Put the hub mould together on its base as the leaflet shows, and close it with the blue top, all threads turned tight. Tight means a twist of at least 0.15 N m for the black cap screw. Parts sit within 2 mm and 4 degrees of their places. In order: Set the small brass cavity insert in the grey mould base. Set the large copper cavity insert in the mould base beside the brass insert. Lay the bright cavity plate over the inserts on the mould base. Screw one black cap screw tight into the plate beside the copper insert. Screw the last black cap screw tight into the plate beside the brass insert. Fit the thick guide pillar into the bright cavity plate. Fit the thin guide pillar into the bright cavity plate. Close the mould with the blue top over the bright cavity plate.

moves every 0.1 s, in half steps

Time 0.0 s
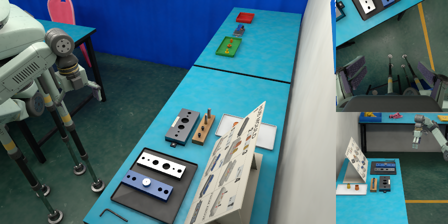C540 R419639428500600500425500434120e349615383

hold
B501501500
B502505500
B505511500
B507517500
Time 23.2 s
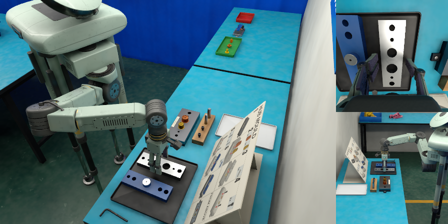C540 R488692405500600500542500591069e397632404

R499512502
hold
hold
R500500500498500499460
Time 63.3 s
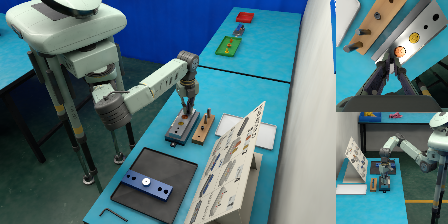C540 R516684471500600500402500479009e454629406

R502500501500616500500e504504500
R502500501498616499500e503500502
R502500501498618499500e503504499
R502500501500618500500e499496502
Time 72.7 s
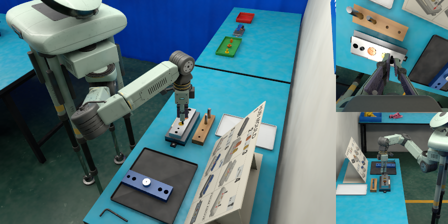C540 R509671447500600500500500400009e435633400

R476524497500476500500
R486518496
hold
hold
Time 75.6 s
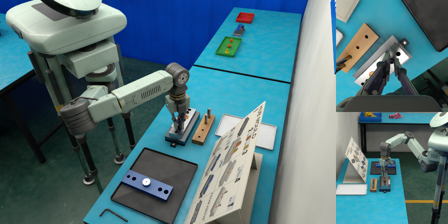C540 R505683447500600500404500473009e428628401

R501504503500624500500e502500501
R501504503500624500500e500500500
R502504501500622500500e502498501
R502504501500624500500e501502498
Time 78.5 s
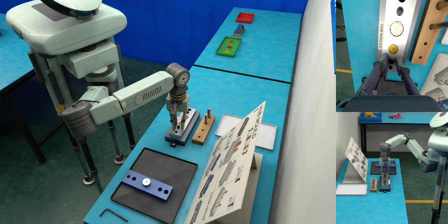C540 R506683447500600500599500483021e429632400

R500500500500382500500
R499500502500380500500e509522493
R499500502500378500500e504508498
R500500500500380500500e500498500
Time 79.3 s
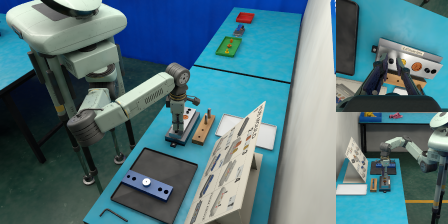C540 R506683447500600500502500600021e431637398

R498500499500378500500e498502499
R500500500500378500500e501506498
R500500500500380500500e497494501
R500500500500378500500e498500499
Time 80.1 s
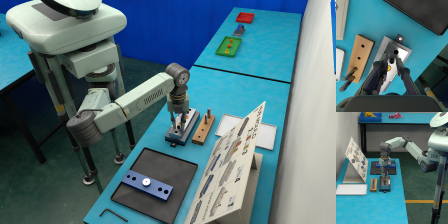C540 R506683447500600500401500485021e431638398

R498500499500378500500e500502500
R501500498500380500500e500500500
R503500499500380500500e503502499
R501500498500378500500e499494502
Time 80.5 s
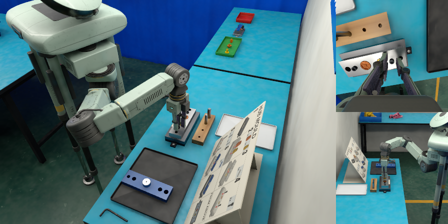C540 R506683447500600500449500414021e431638398

R500500500500378500500e503504499
R500500500500406500479
R502500501500450500500
hold
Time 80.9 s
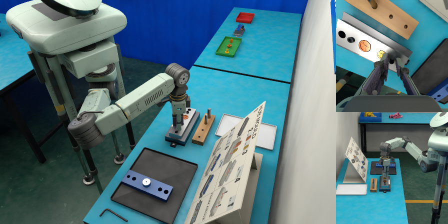C540 R506683447500600500511500401015e432640397

hold
hold
R500500500500500500500
R500500500500526500500
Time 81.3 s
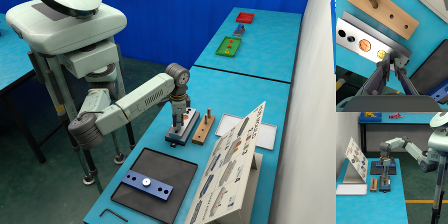C540 R506683446500600500511500401009e432640397

R500500500500572500500
R500500500500606500500
R499500502500622500500e478442517
R499500502500622500500
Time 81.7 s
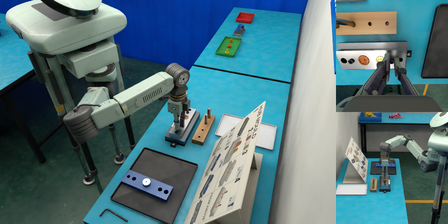C540 R506683446500600500457500410009e429632400

R499502502500618500500e492476509
R499502502500622500500e500500500
R499502502500620500500e502500501
R501502503500618500500e503502499
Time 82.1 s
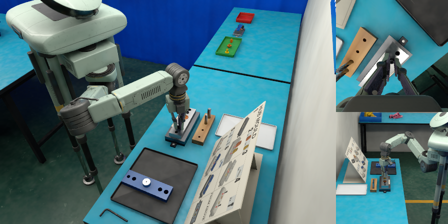C540 R505683447500600500401500485009e427628401

R501502503500620500500e504506498
R502502501500622500500e504506498
R502502501500620500500e504506498
R502502501500620500500e500498500
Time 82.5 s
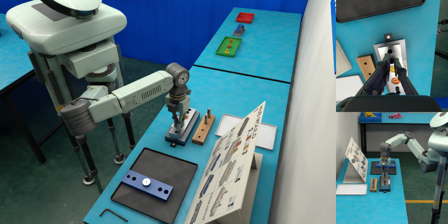C540 R505683447500600500424500565009e428629401

R502502501500624500500e503504499
R502502501500622500500e497496501
R502502501500620500500e503502499
R502502501500622500500e501502498
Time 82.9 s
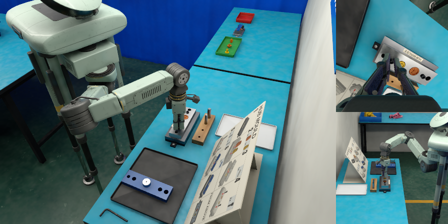C540 R506683447500600500491500600009e428628401

R502502501500622500500e500498500
R502502501500620500500e503502499
R500502500500622500500e497498501
R500502500500622500500e498504499
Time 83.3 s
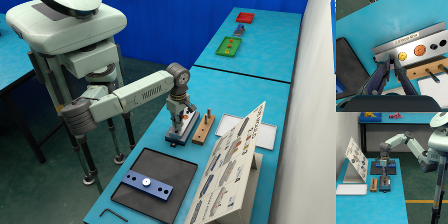C540 R506683447500600500577500563009e428628401

R500502500500624500500e498500499
R500502500500620500500e498500499
R500502500500620500500e496492502
R500502500500594500500e501506498
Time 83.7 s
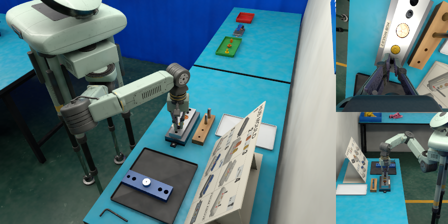C540 R506683447500600500598500480009e428627401

R500502500500548500500
hold
hold
hold
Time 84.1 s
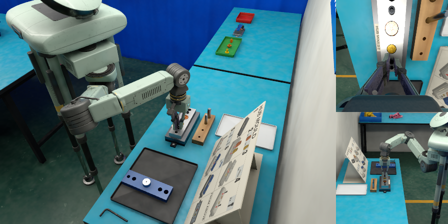C540 R506683447500600500591500459009e428628401

R500502500500498500512
hold
hold
hold
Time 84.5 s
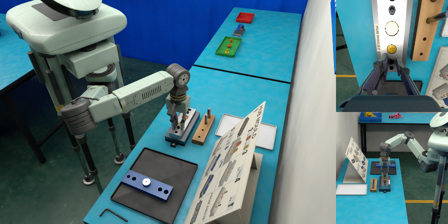C540 R506683447500600500592500460021e428628401

R500498500
hold
R500500500500474500500
R500500500500428500500e513538487
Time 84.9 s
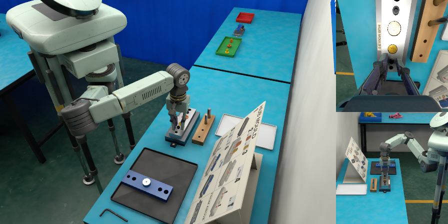C540 R506683447500600500596500473021e428629401

R502500501500394500500
R502500501500382500500
R499500502500378500500e508522495
R497502501500378500500e504514498
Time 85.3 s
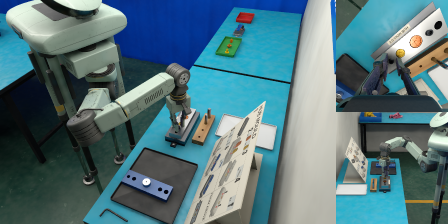C540 R506683447500600500584500554021e431638398

R497500501500378500500e500500500
R500500500500380500500e500498500
R500500500500378500500e497496501
R500500500500380500500e498502499
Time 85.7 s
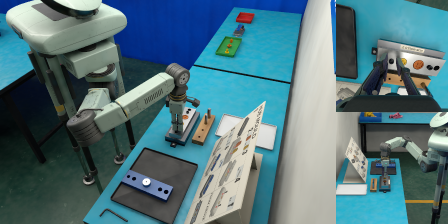C540 R506683447500600500512500599021e431638398

R500500500500380500500e500500500
R500500500500380500500e497496501
R498500499500380500500e498504499
R498500499500380500500e498502499
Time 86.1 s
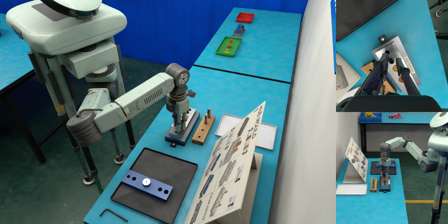C540 R505683447500600500432500573021e431638398

R500500500500380500500e501504498
R500500500500378500500e497494501
R500500500500378500500e498502499
R498500499500380500500e497498501
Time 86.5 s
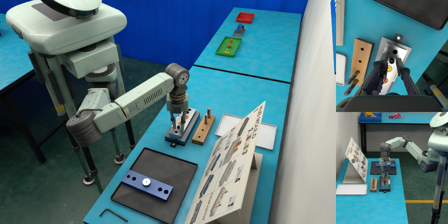C540 R505683447500600500400500506021e431638398

R501500498500378500500e503506499
R501500498500380500500e500500500
R500500500500380500500e499494502
R500500500500380500500e497496501
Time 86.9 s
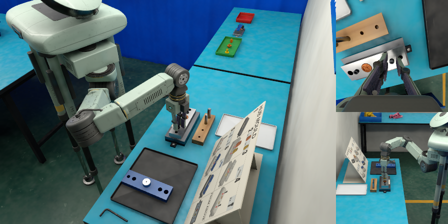C540 R505683447500600500439500421021e431638398

R500500500500380500500e502500501
R503500499500376500500e505508499
R503500499500404500479
R500500500500452500500
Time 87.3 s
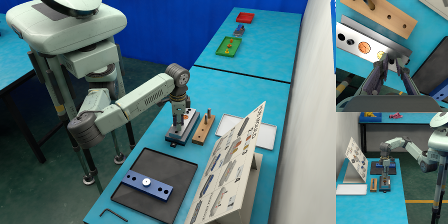C540 R506683447500600500509500400018e432640398

hold
hold
R500500500500500500500
hold
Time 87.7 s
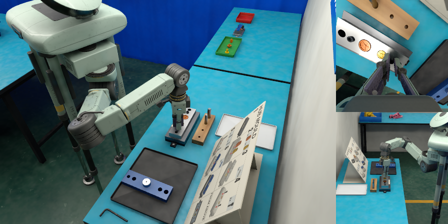C540 R506683446500600500511500401010e432640397

R500500500500526500500
R500502500500572500500e489464510
R500502500500606500500
R499502502500618500500
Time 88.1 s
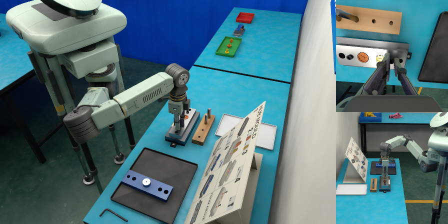C540 R506683446500600500458500409009e429634399

R499502502500622500500e487460513
R499502502500622500500e495478509
R499502502500622500500e502498501
R499502502500622500500e501496503
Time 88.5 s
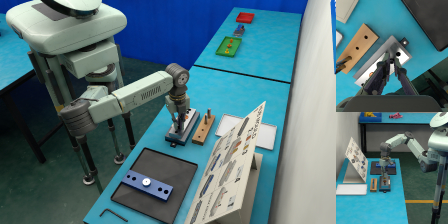C540 R505683447500600500407500464009e428629401

R501502503500620500500e503502499
R501502503500620500500e502498501
R502502501500622500500e504500500
R502502501500620500500e501504498
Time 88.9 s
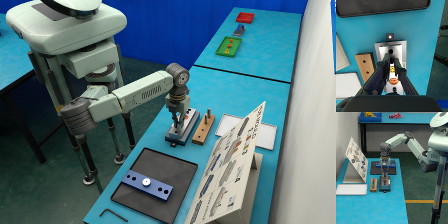C540 R505683447500600500413500549009e428628401

R502502501500618500500e500498500
R502502501501622498500e501504498
R502502501501622498500e497498501
R502502501500620500500e498500499
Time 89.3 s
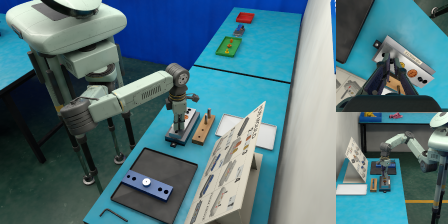C540 R506683447500600500492500600009e428628401

R502502501500622500500e505510496
R502502501500618500500e504506498
R502502501500620500500e499504497
R500502500500624500500e500502500
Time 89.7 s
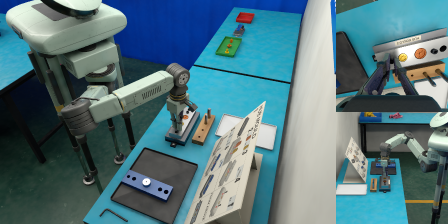C540 R506683447500600500571500571009e428629401

R500502500500622500500e500500500
R500502500500620500500e501504498
R500502500500620500500e497496501
R500502500500620500500e497498501
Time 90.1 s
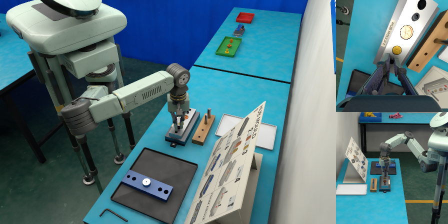C540 R506683447500600500600500492009e428628401

R500502500500598500500e498502499
R500502500500550500500
hold
hold
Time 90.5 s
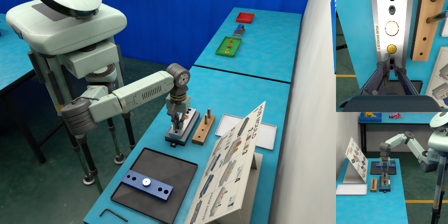C540 R506683447500600500592500460009e428628401

R500502500500500500512
hold
hold
hold
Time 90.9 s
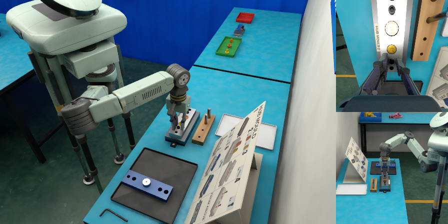C540 R506684447500600500592500460021e428628401

R500498500500490500500
R500498500500450500500
R502500501500408500500e516546484
R502502501500386500500
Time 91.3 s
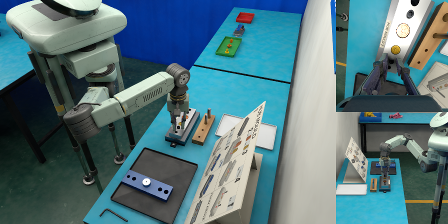C540 R506683447500600500600500503021e430633399

R500502500500378500500
R499500502500378500500e505516496
R499500502500380500500e497496501
R499500502500378500500e497496501
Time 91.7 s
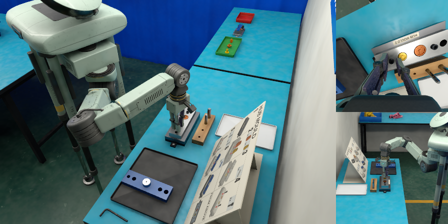C540 R506684447500600500563500578021e431638398

R500500500500378500500e498500499
R500500500500378500500e501504498
R498500499500378500500e496492502
R497500501500378500500
